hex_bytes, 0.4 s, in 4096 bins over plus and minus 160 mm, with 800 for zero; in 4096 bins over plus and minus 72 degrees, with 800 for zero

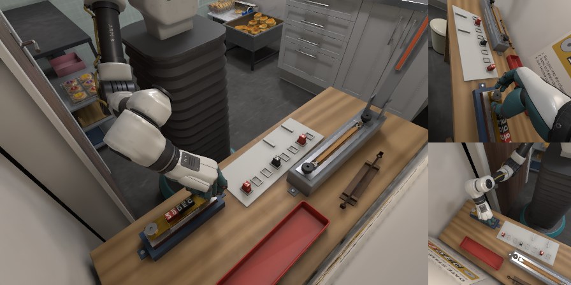R -60 473 293, -1 100 -1, 100 1 -1, 31, tips 15 24 124, 24 69 125, 7 70 125, -10 40 66, -21 39 59. Base. Camera 551, -6 73 68, 100 8 0

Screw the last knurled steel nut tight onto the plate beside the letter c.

7FF8188067FA7FE605AE9800800800800800800800800800800800800800800800800800800
